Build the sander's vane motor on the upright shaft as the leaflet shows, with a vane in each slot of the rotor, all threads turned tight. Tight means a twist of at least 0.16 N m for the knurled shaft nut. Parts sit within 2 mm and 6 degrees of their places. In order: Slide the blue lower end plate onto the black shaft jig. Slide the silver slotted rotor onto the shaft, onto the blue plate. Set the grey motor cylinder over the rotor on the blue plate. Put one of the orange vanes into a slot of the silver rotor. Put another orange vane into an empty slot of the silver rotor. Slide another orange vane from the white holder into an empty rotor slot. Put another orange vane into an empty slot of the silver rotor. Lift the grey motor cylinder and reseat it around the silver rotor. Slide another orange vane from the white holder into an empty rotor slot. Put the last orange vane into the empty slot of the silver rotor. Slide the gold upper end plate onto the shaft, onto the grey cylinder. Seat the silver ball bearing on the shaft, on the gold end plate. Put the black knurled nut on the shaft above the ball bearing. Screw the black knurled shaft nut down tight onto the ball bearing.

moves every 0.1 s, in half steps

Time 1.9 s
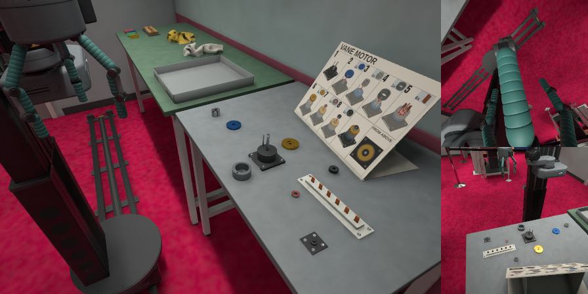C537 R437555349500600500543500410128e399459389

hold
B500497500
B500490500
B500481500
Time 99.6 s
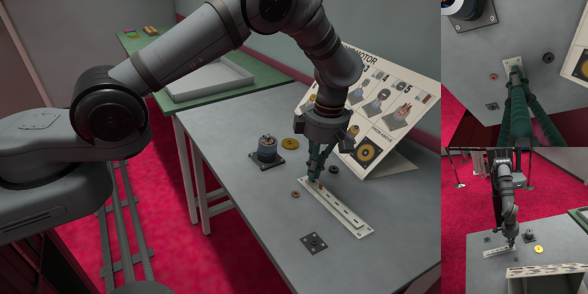C537 R558624380500600500557500582005e515514363

hold
hold
R500490500
R500476500
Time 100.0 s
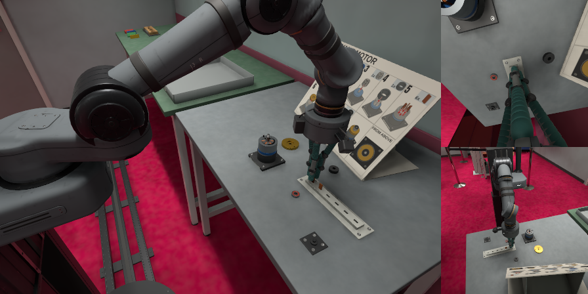C537 R558623380500600500557500582004e515513363

R494454506500508500500
R485430517500520500500
R473418534498534500500
R458420556498548502500
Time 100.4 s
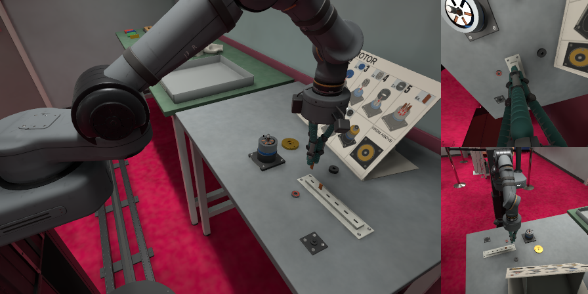C537 R556610384501600500568499573004e509504364

R446432573496560502500
R436448583496568502500
R433462588496570502500
R435472586496568502500
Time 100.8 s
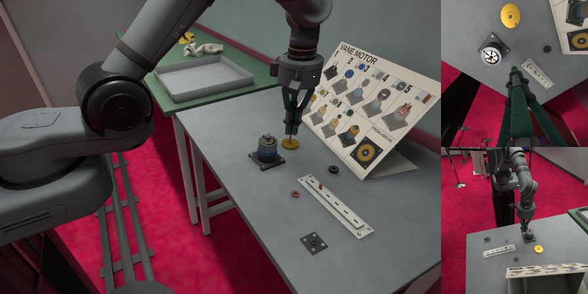C537 R543597401500600498595501533004e499496374

R446492573498562502500
R464520549498552502500
R482536526498538500500
R495536510500520500500
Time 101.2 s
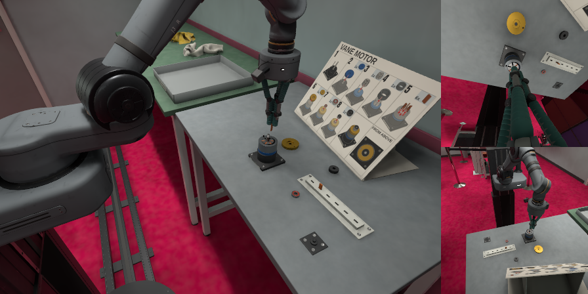C537 R534599412498600496600502497004e495496384

R498524502
hold
hold
R500500500
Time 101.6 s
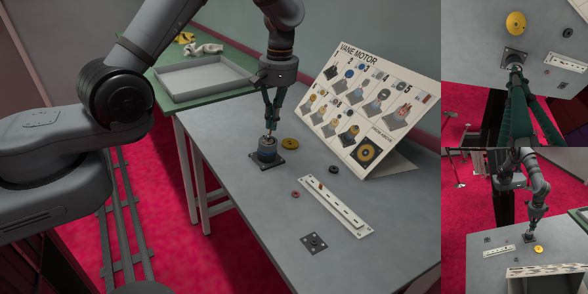C537 R534603413498600497600502491004e496497384

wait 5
R500502500
R502506500
R502510500
R500510500
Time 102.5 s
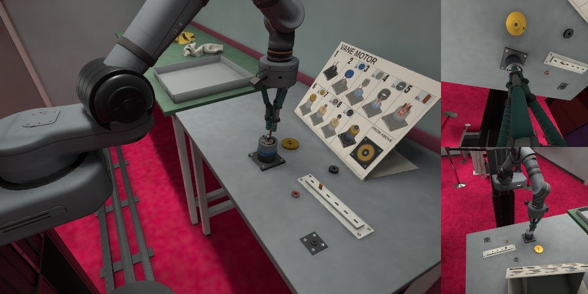C537 R534604413498600497600502492004e496498384

R500508500
R500508500
R500508500
R500510500
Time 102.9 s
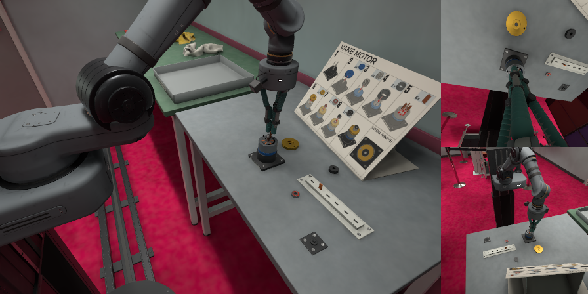C537 R534606413498600497600502492004e497499385

R500510500
R500510500
R500500500
hold
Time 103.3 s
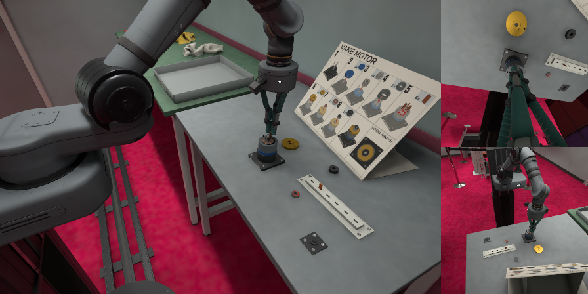C537 R534607413498600497600502492004e497499385

hold
hold
hold
hold
hold
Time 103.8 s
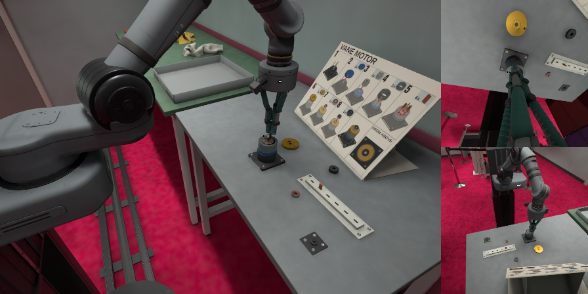C537 R534607413498600497600502492004e497499385

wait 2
R500500502
hold
R500500502
R500504502
R500508500
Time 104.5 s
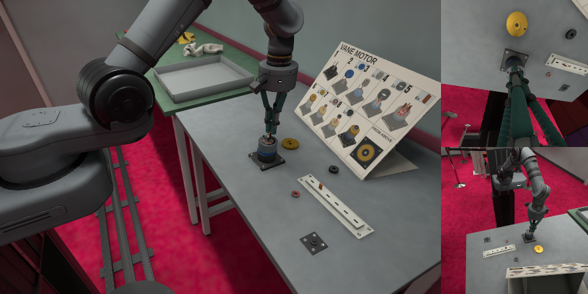C537 R534607413498600497600502492004e497499385

R500500500
hold
hold
hold
